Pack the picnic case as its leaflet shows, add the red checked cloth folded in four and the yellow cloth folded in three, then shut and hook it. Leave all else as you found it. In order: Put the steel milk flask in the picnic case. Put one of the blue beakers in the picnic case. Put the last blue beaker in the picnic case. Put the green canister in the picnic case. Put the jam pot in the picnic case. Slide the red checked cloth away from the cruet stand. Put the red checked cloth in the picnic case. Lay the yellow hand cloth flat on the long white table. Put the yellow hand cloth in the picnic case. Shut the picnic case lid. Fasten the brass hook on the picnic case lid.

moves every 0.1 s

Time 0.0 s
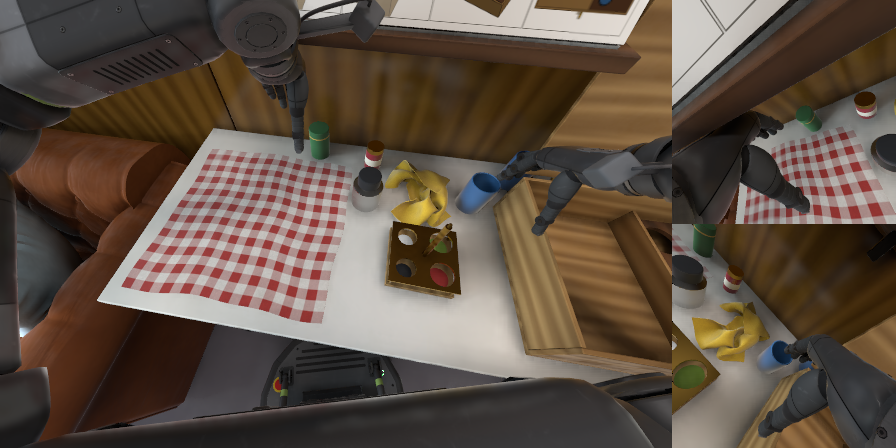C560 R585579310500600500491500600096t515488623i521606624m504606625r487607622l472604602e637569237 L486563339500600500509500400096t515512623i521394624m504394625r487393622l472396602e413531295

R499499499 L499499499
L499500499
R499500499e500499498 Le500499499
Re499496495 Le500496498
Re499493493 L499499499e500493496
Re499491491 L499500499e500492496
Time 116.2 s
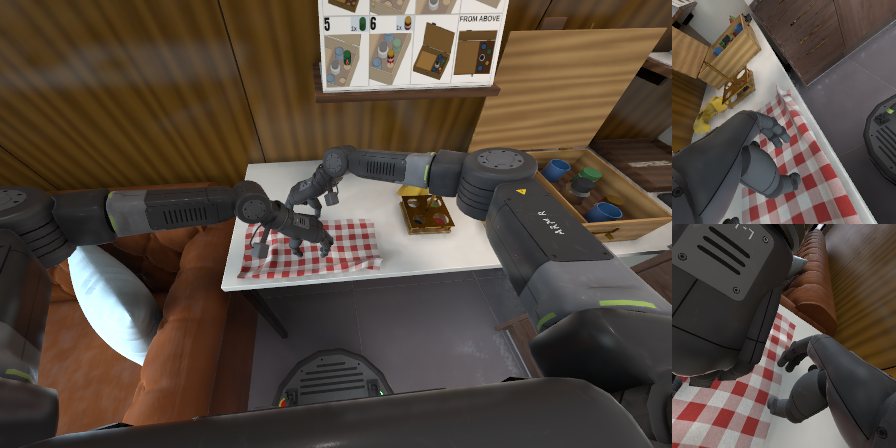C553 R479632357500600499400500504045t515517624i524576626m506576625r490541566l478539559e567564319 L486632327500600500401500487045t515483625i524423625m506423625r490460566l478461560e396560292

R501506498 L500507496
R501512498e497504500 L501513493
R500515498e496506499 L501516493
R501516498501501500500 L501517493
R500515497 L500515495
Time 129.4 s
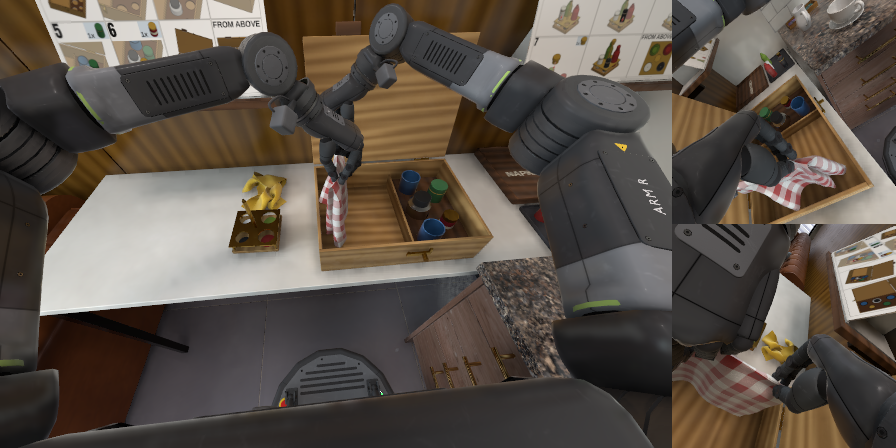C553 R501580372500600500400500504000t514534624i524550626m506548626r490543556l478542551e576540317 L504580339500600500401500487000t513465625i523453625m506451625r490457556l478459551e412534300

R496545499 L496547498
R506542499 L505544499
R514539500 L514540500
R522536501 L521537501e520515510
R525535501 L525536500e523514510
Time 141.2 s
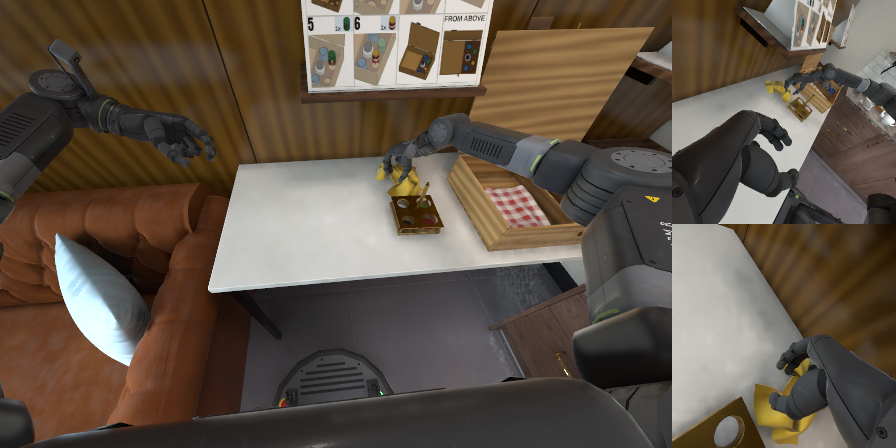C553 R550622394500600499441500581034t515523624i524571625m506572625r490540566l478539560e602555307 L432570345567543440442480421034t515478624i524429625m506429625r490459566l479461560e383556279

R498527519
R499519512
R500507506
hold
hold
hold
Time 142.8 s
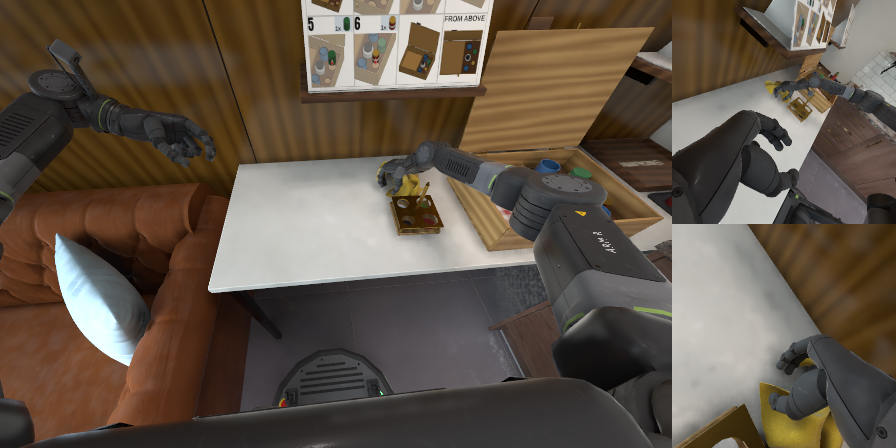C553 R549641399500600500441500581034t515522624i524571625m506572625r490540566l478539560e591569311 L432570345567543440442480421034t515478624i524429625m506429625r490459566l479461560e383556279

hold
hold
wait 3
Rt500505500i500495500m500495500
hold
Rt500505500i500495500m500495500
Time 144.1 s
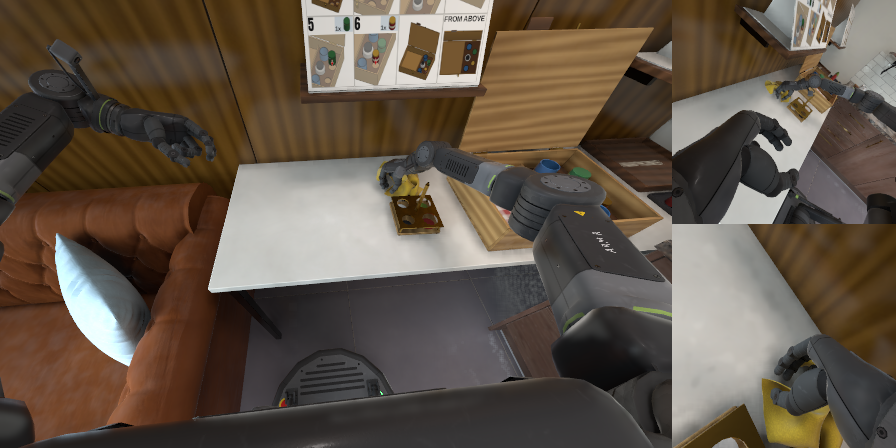C553 R549641399500600500441500581016t515530625i524561625m506561625r490540566l478539560e591569311 L432570346567543440442480421034t515478624i524429625m506429625r490459566l479461560e383556279

Rt500505500i500495500m500495500
Rt500505500i500495500m500495500
Rt500505500i500495500m500495500
Rt500505500i500494500m500495500
Rt500505500i500494500m500495500
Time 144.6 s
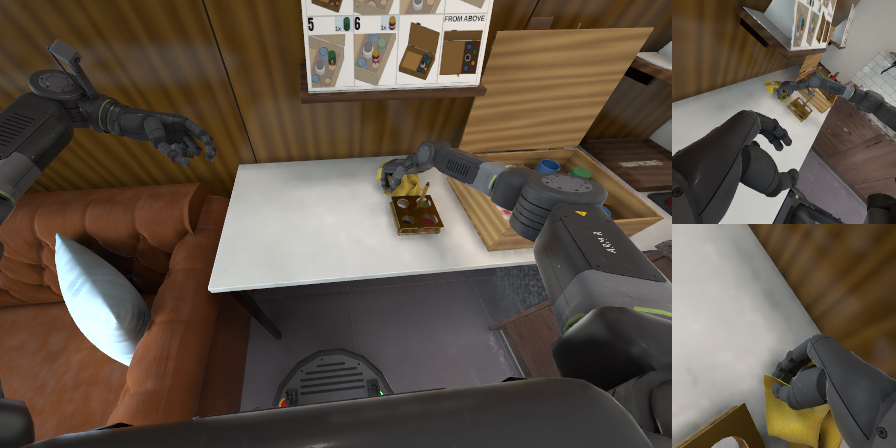C553 R549641399500600500441500581001t515537625i524553626m506553626r490540566l478539560e591569311 L432570345567543440442480421034t515478624i524429625m506429625r490459566l479461560e383556279

Rt500506500i500494499m500495500
R500501499t500507499m500494499
Rt501511497i498494498m500494497
Rt502526490i495487495m499487493r500501498l500500498
R501501498t505539480i493481491m497481488r500500497l501500497
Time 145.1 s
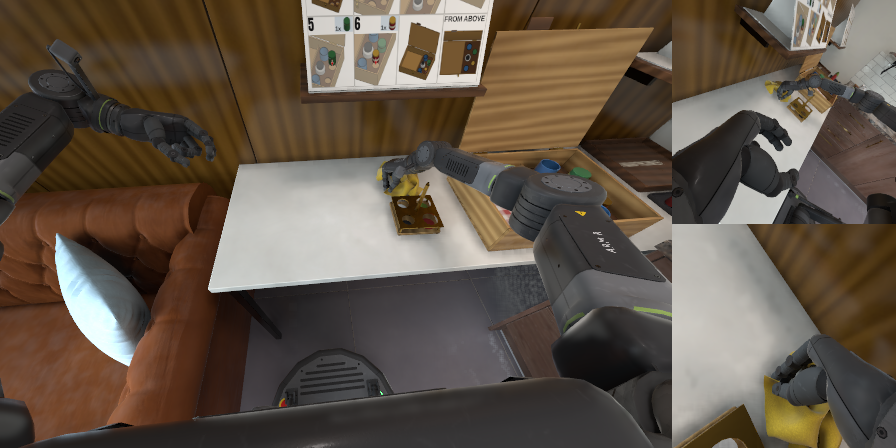C553 R549641399500600500441500581000t515537626i524550626m508552627r490540566l478539559e591569311 L432570345567543440442480421034t515478624i524429625m506429625r490459566l479461560e383556279

Rt505543476i493479489m496479486
Rm495479487r500500497l501501497
Rr500500497
Rm497479487l500500498
Rr500500497l500500498
Rl500500498
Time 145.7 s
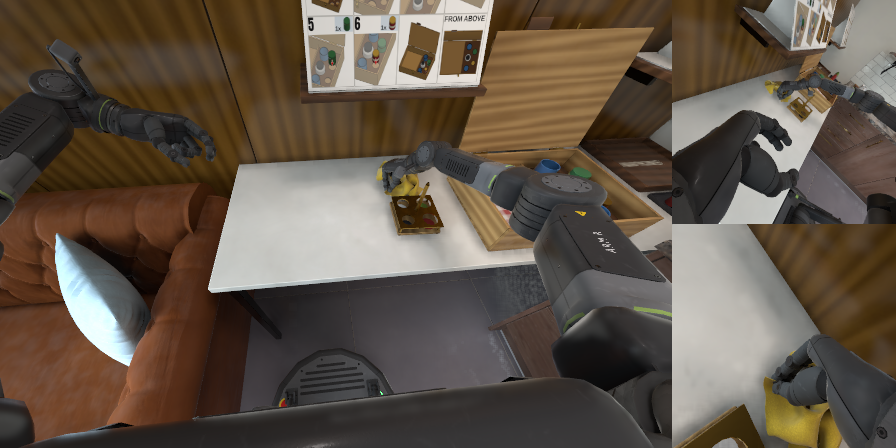C553 R549641399500600500441500581000t515538625i524547625m507551626r490540560l479540554e591569311 L432570345567543440442480421034t515478624i524429625m506429625r490459566l479461560e383556279

Rr500501497l500501498
Rl500501498
R501499499r500501498
R501496499r500501499l500501499
R500493499r500501499l500501499
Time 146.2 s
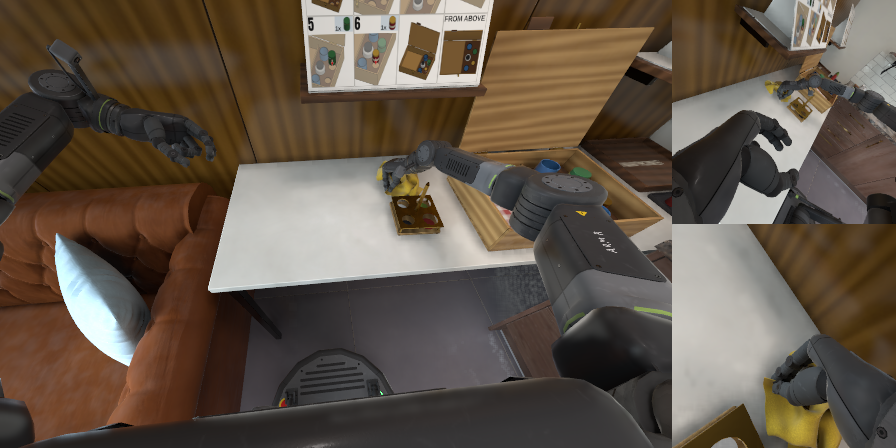C553 R549640399500600500441500581000t515538625i524547625m507551626r490541557l478541551e591569311 L432570345567543440442480421034t515478624i524429625m506429625r490459566l479461560e383556279

R498486498r500501499
R494479497r500501499
R485474494r499501499
R473473491500501500500
R462475488
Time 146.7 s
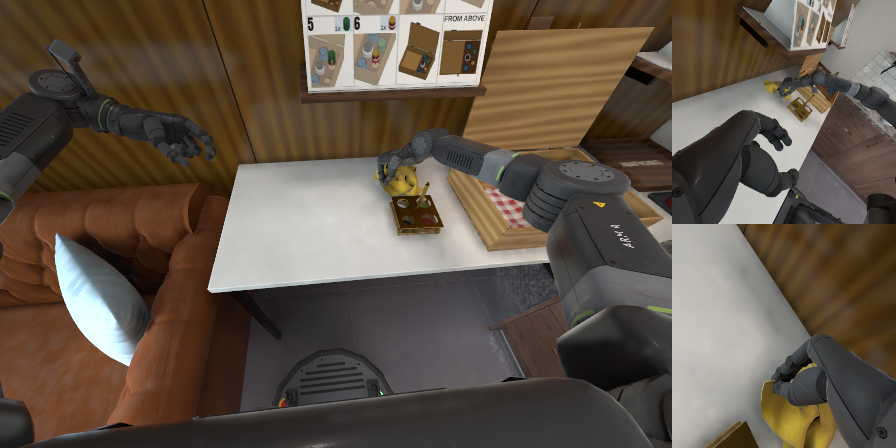C553 R542631397500600500442500581000t515538625i524547625m507551626r490542556l478542551e593563311 L432570345567543440442480421034t515478624i524429625m506429625r490459566l479461560e383556279

R456476486500501500500r500501500e491479507
R452476485500501500500e488478507
R453474484500502500500e485479509
R456471484e485482508
R458467484e484479507
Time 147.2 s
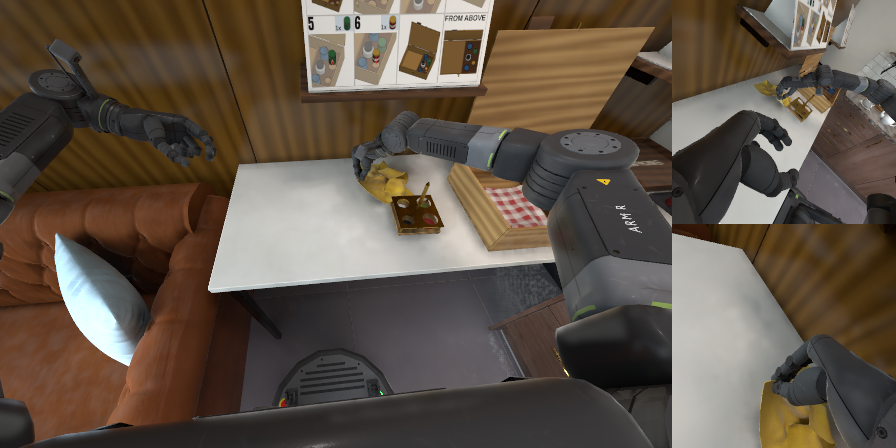C553 R520618390500600500444500583000t515538625i524547625m507551626r490543556l478542551e588553314 L432570345567542440442480421034t515478624i524429625m506429625r490459566l479461560e383556279

R462463484
R464461483500501500500
R464460483
R464460483
R464461483
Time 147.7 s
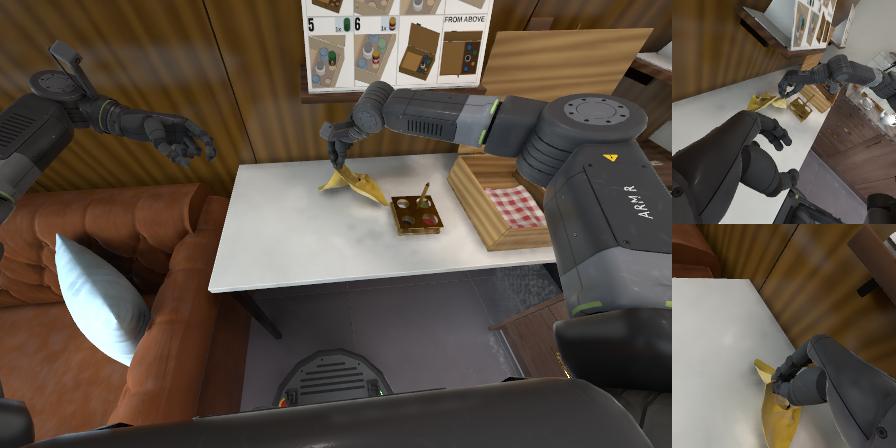C553 R502601382500600500445500583000t515538625i524547625m507551626r490543556l478542551e581543317 L432570345567542440442480421034t515478624i524429625m506429625r490459566l479461560e383557279

R465460484499501500500e477476503
R465459483
R468459483500501500500
R472457482
R477454482500501500500
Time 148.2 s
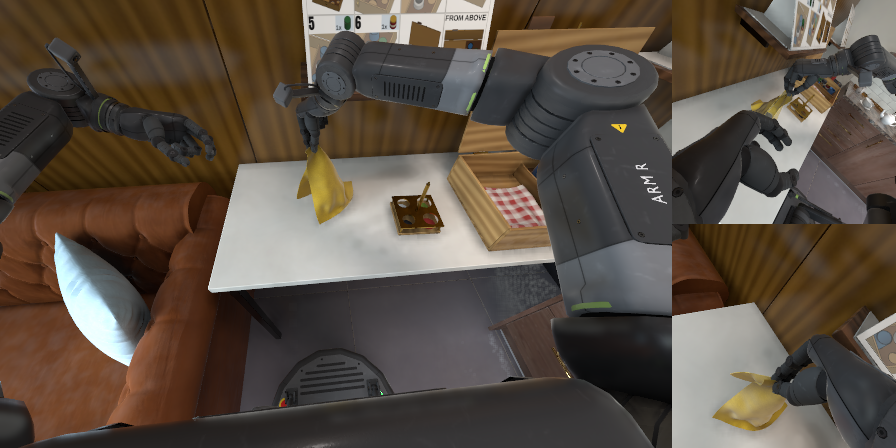C553 R486581374500600500446500584000t515538625i524547625m507551626r490543556l478542551e571532317 L432570345567542440442480421034t515478624i524429625m506429625r490459566l479461560e383556279

R483451482e487473494
R488449481500502500500e488471493
R491448481e492472491
R492448481e491474491
R494447481500501501500
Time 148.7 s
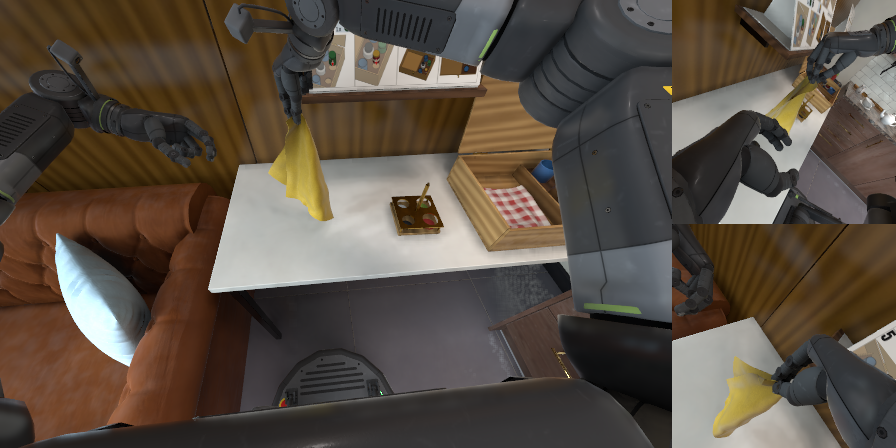C553 R480557366500600500447500585000t515538625i524547625m507550626r490543556l478542551e566519314 L432570345567542440442480421034t515478624i524429625m506429625r490459566l479461560e383557279

R497447481
R500449481500501500500
R502451482
R503460484500501500500e494480489
R503471488
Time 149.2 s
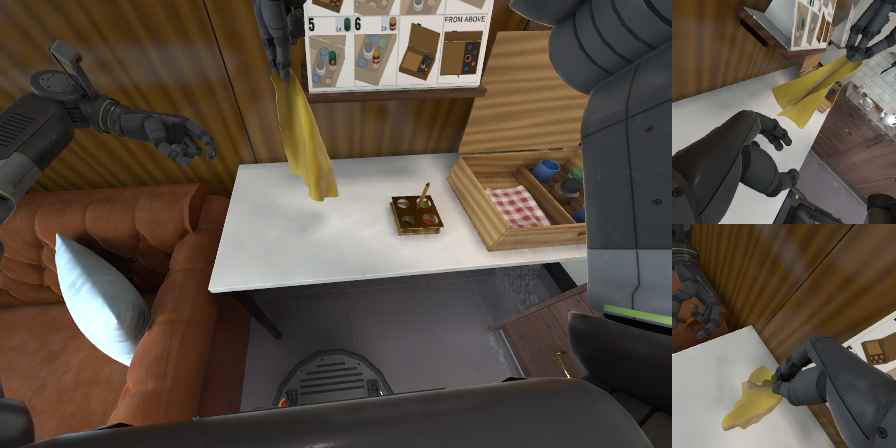C553 R480535358500600500449500586000t515538625i524547625m507550626r490543556l478542551e564508309 L432570345567542440442480421034t515478624i524429625m506429625r490459566l479461560e383556279

R502484493
hold
R501497499
hold
hold
